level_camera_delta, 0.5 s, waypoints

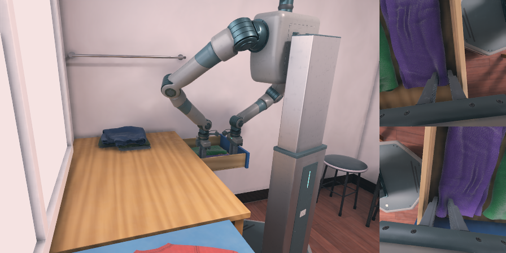R 298 666 1535, -2 100 6, -33 -6 94, 29. L 93 666 1463, -2 100 6, 34 6 -94, 29. Base. Camera 1335, 1 28 96, 100 -3 0

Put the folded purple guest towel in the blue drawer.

R503497493486500495500 L503497493487500496500 B500500500
